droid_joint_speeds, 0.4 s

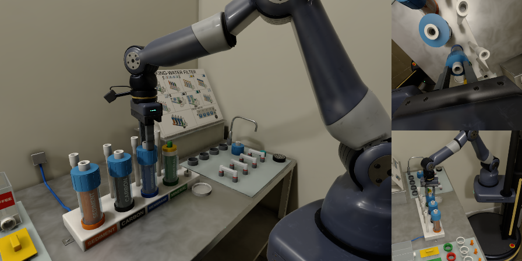R joints -38 40 66 0 74 -54, 475 327 196, 0 0 -100, 100 4 0, 34. Torso joints 453. Base. Camera -82 498 418, 82 -49 -31, -51 -86 1

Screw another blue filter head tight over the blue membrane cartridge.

[-0.01, 0.00, -0.01, -0.01, 0.01, -1.65, 1.00, 0.000, 0.000, 0.000, 0.000]
